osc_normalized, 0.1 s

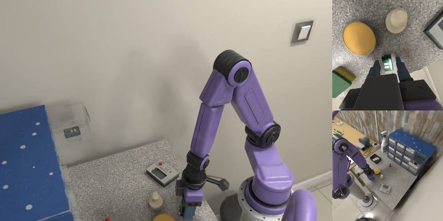R 218 58 23, 8 3 -100, 42 -91 0, 46. Camera 63 661 878, 28 -74 -61, -93 -36 1

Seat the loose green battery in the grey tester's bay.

[0.000, 0.000, 0.000, 0.000, 0.000, 0.000, 0.88]
